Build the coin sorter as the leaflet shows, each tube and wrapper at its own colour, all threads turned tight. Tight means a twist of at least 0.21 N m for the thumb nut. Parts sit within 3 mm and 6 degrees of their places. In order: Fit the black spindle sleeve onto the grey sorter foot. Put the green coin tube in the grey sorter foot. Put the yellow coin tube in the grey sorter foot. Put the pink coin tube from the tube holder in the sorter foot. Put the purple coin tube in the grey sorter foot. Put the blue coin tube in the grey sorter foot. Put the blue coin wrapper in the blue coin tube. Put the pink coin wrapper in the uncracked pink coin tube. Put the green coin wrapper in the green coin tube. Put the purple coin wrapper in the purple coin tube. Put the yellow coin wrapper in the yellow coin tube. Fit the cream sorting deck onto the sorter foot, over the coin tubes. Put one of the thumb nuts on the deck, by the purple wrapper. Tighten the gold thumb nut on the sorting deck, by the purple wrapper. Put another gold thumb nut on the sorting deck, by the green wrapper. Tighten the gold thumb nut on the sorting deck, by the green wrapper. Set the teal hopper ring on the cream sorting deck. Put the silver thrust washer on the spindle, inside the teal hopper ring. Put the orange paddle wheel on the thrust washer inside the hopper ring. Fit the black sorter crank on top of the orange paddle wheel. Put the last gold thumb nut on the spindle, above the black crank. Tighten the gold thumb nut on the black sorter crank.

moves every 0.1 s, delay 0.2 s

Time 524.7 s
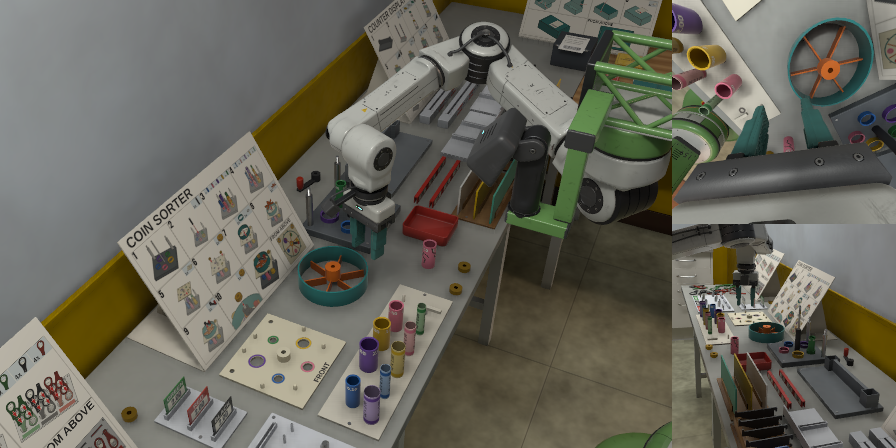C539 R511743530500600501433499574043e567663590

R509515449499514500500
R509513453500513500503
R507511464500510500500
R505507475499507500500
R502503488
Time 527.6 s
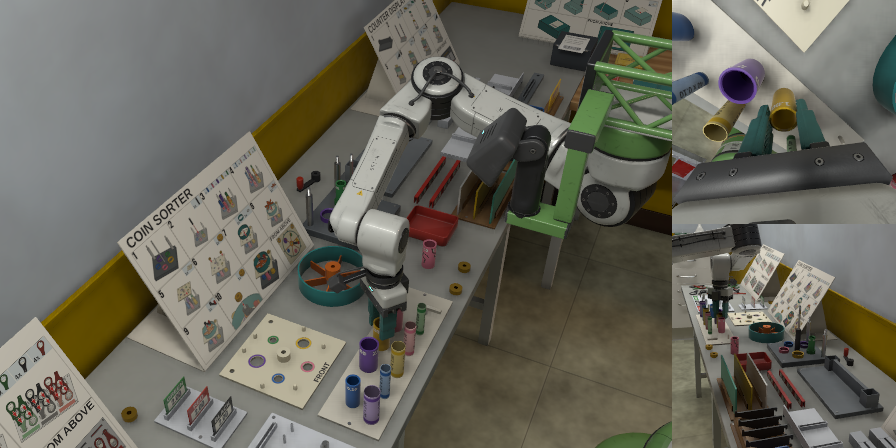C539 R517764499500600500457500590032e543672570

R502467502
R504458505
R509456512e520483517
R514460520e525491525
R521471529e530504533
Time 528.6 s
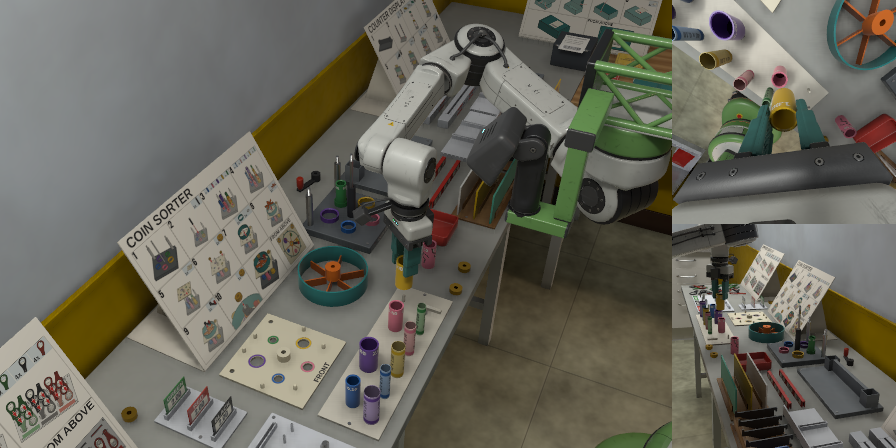C539 R529737516500600500457500590032e566663589

R507502553
R501502554
R495502554
R491502553
R487502552
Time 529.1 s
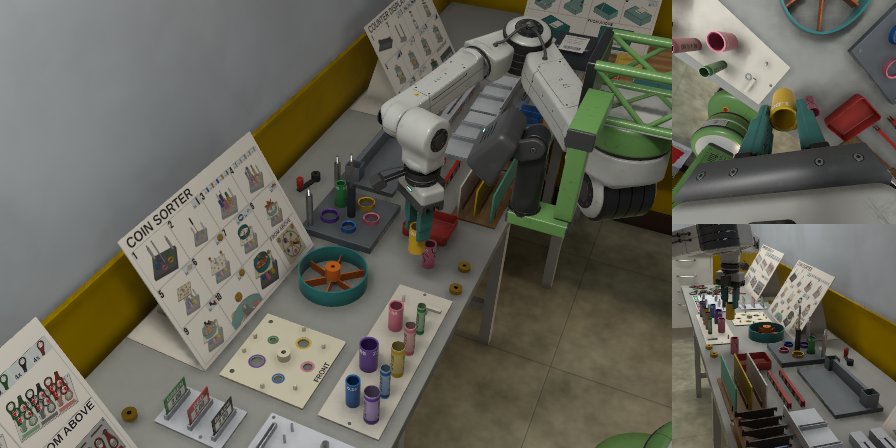C539 R536739544500600500457500590032e592666602

R484502551
R482502551
R480502550
R478502550
R477502549
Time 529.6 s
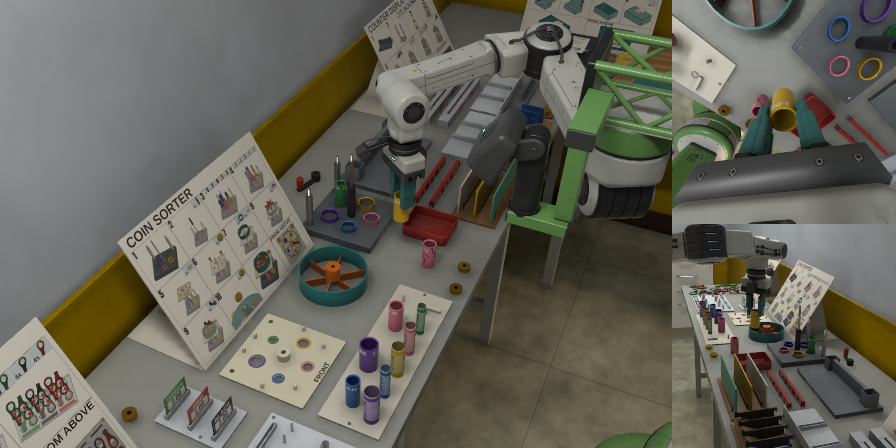C539 R528740572500600500457501590032e603671606

R477505547
R478509544
R480518539
R483525532
R489525520
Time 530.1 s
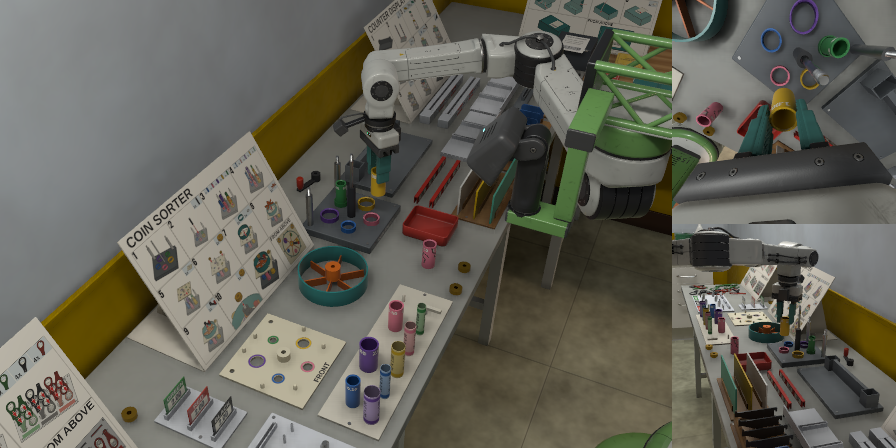C539 R517742598501600500457501590032e598676606

R494520508
R498512501
hold
hold
hold
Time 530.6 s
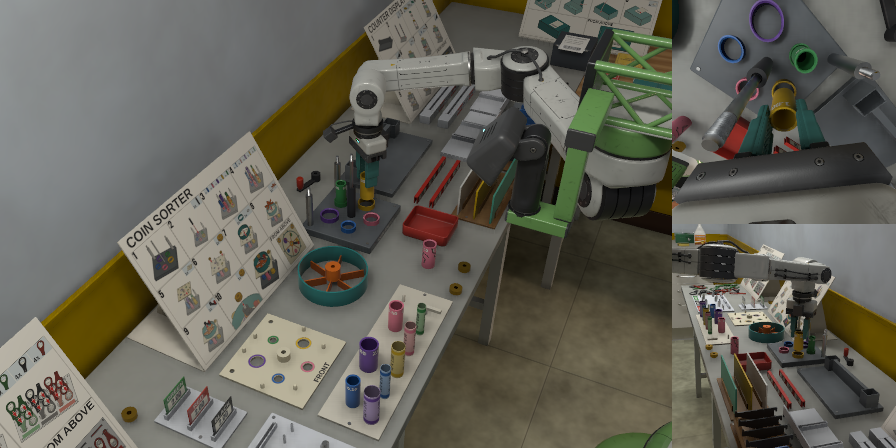C539 R512754608500600500457500590032e594684606

R499503500
R499507500
R500510500
R500511499
R500511499
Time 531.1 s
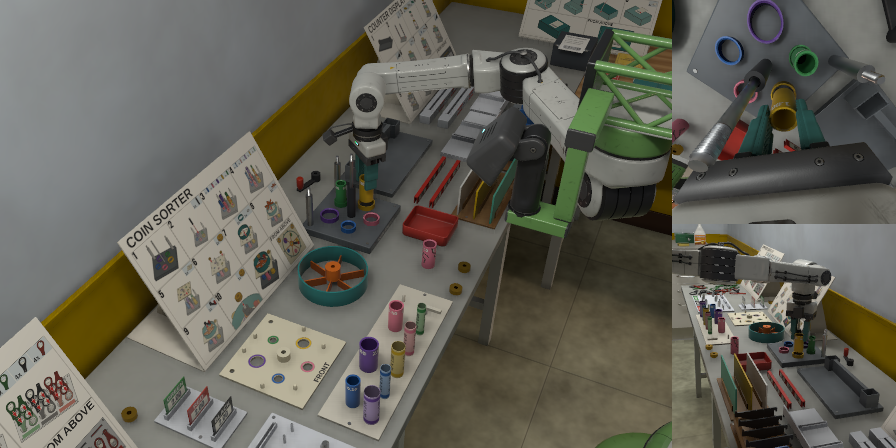C539 R512756608500600500457500590032e593684606

R500509500
R500505500
hold
hold
hold
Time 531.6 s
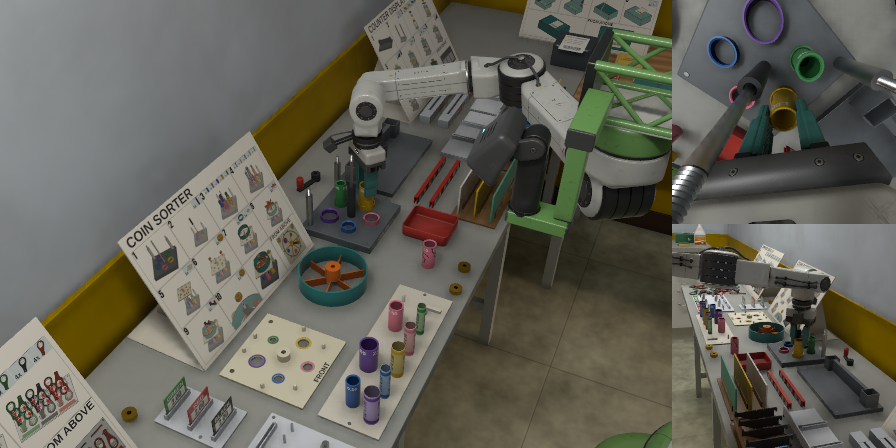C539 R512760608500600500457500590032e593687606

R501500500501500500511
hold
R500500500500500500500
hold
R500499500
hold
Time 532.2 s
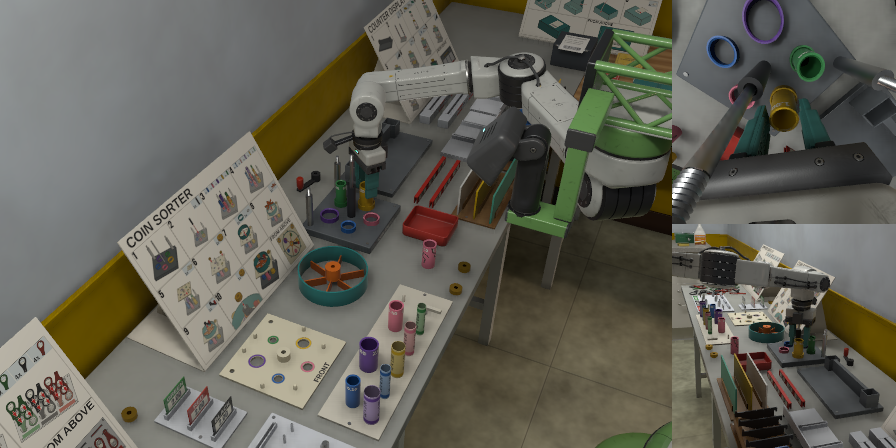C539 R512760608500600501457499590043e593687606

R500495500
R500487499
R505481491
R514480477500501500500
R522485465500502500500
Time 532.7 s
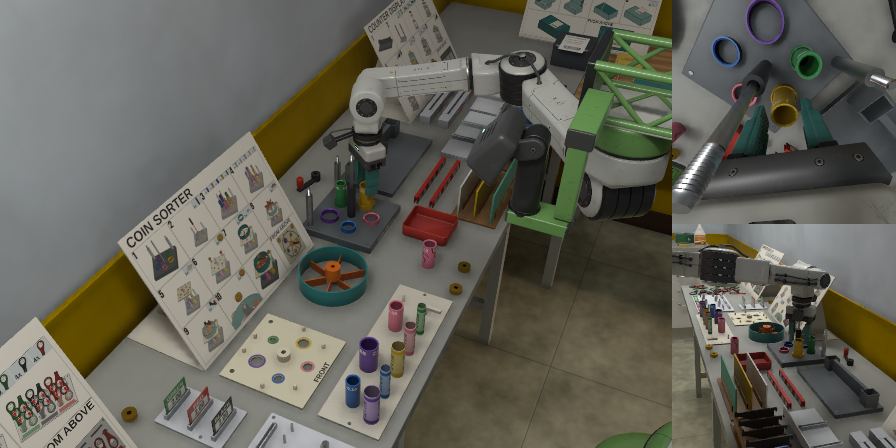C539 R512757607500600501457499590043e593686606

R526492457500503500500
R527498453499503499500
R526500452499503499500
R524501452499503500500
R523501451499504500500
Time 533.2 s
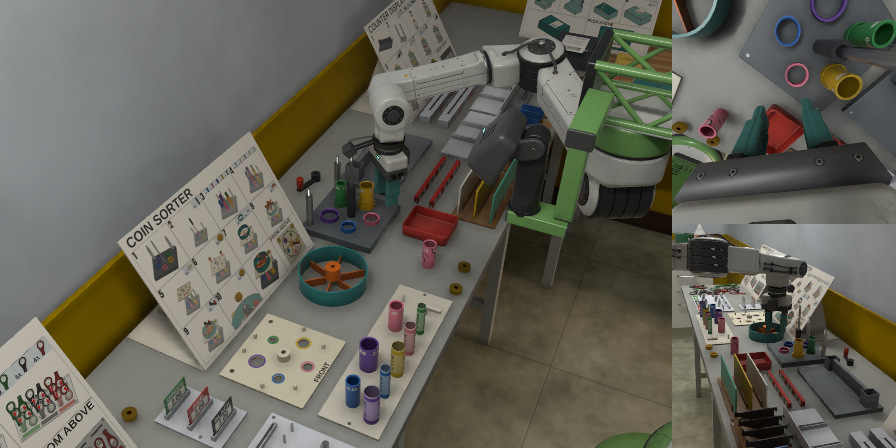C539 R524752587500600501461499592043e602679607

R522500450500504500500
R519500448500503500500
R516501447499503499500
R513501447499504499500
R508500447500504500500e465502491
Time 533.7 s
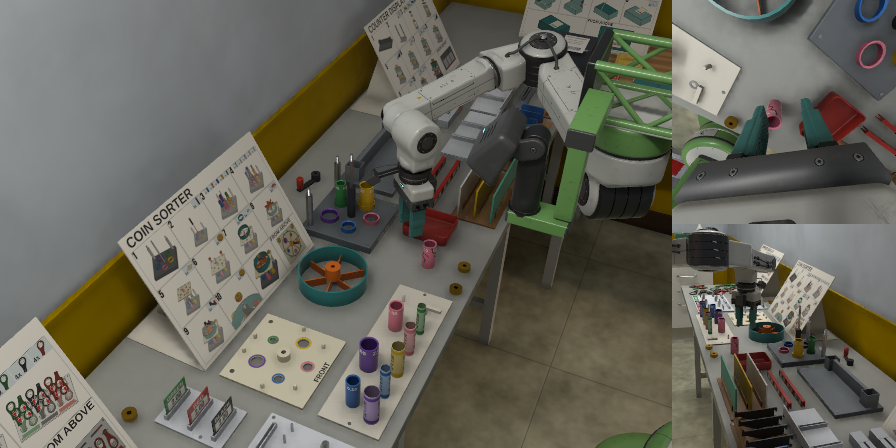C539 R535752560500600501466499594043e601675607

R502500447500504500500e458502488
R495501447499505500500
R488500448499505500500
R481500451500505500500
R474500455500505500500
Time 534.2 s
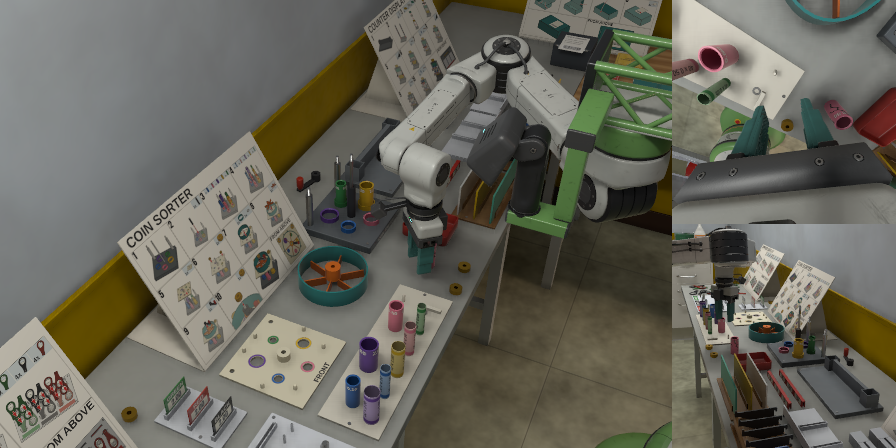C539 R536752531500600500474500597043e581675601

R475501463499504500500
R481500474499503500500
R489500485
R495500494
R499500499
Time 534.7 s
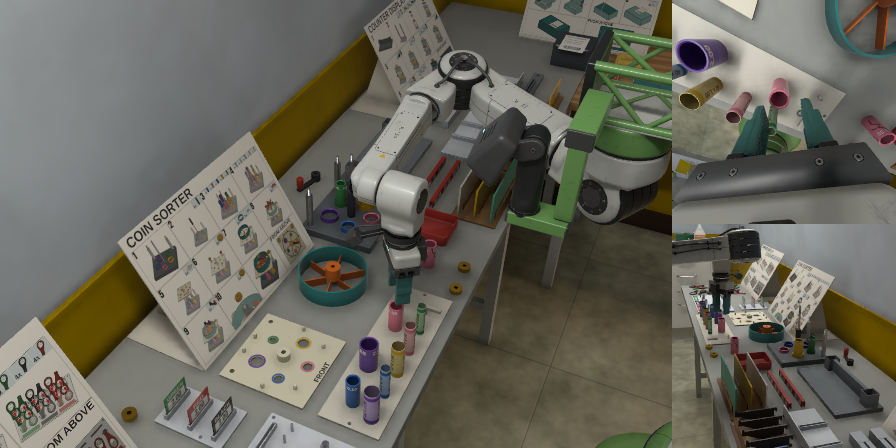C539 R525753512501600500482500598043e558676586

hold
hold
R500505500
R501511500
R501518500
R501521500
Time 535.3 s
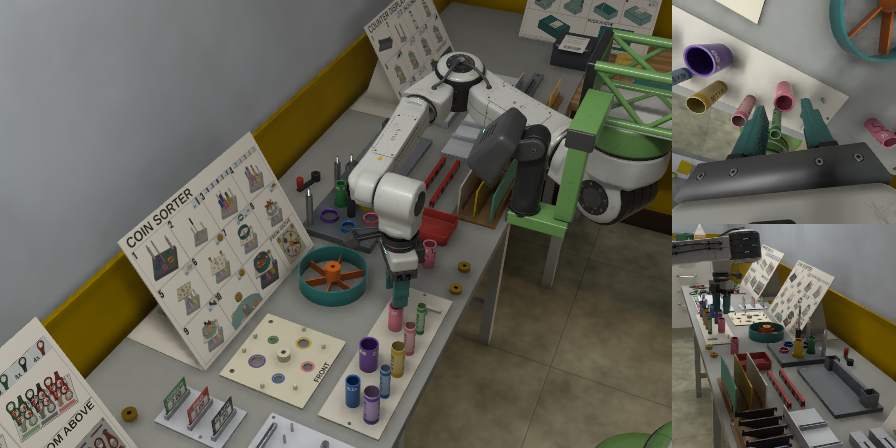C539 R524754511500600500482500598043e556677585

R500519500
R500514500
R500507500
hold
hold
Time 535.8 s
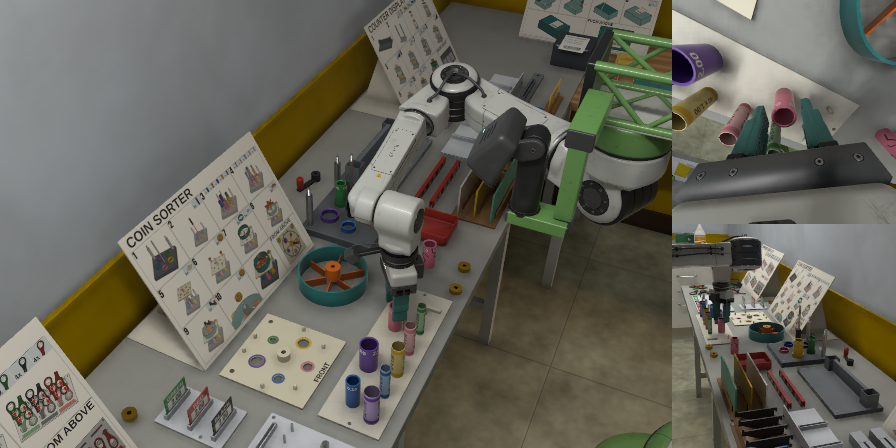C539 R524763511500600500482500598043e554683585

R500500500500500500478
hold
hold
hold
hold
hold
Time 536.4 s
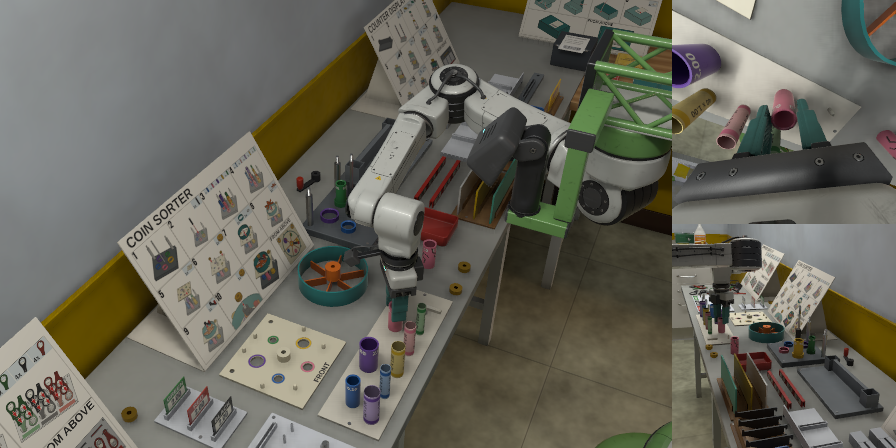C539 R524764511500600500482500598030e554683585

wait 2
R500491500500500500490
R500482501
R500470503
R499462508
R498462519
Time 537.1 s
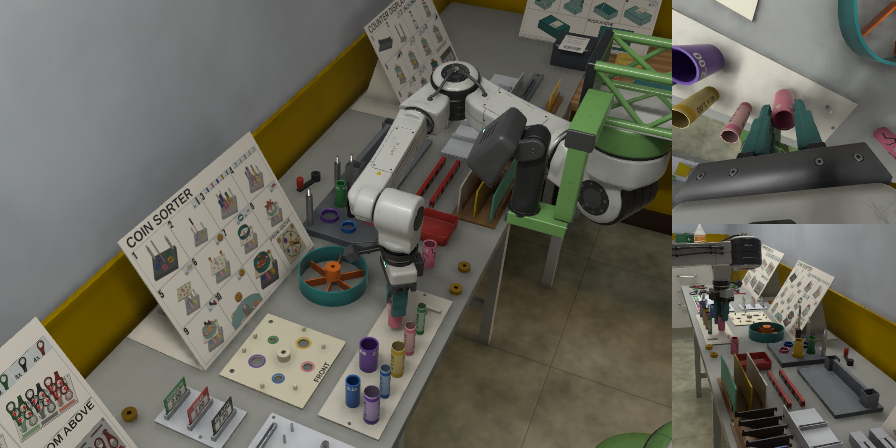C539 R524760511500600500482500598028e555681585

R497469530
R495480540
R494489546
R494495550
R494498551
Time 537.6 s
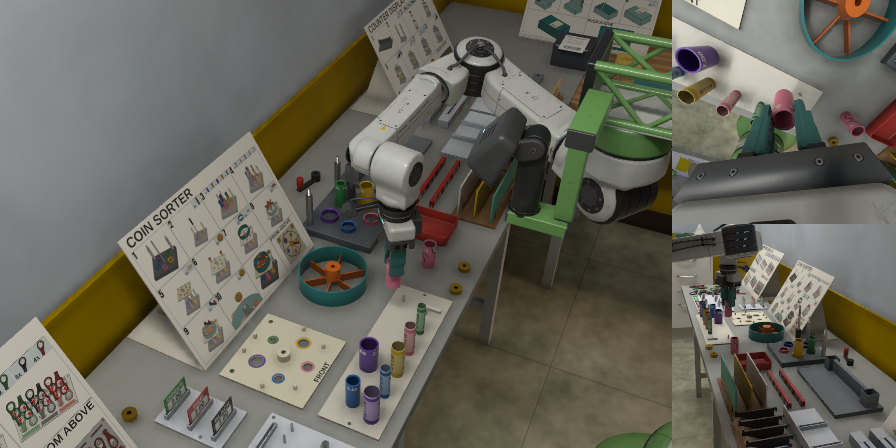C539 R523743523500600500481500598028e567671592

R494499552
R494499552
R494499551
R493499551
R493499551
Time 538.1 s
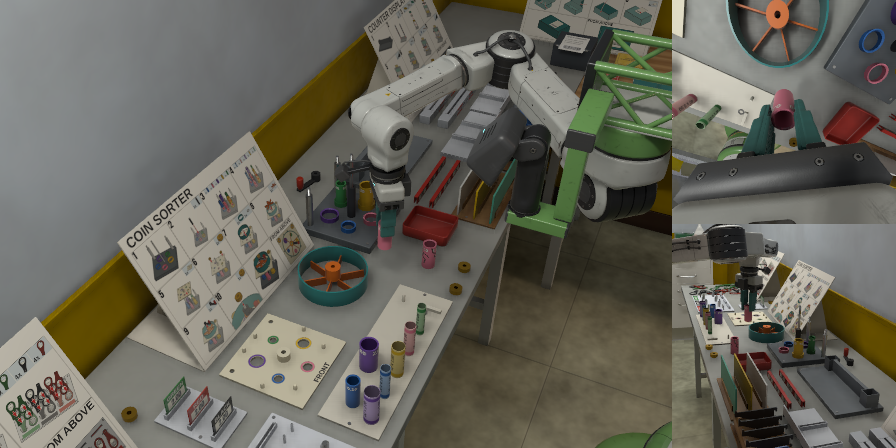C539 R520742551500600500481500598028e584673601

R494499551
R494502550
R494507547
R495517540
R497525532
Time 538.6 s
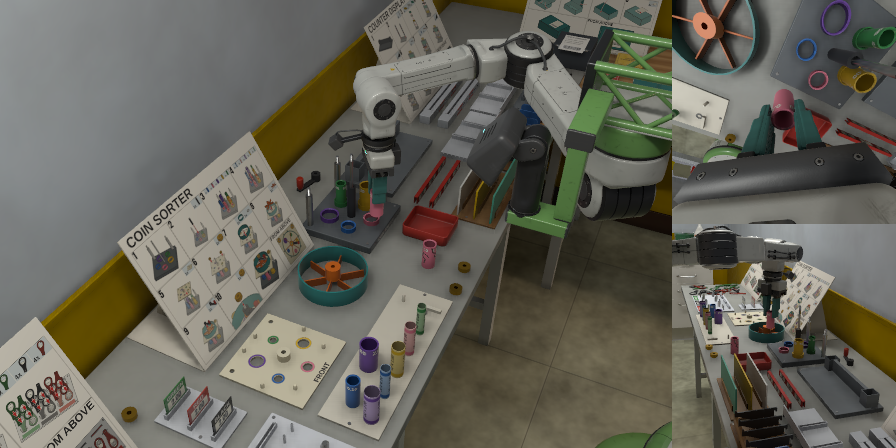C539 R517741576500600500482500598028e594675605

R498525519
R499520508
R499510502
R500503500
hold
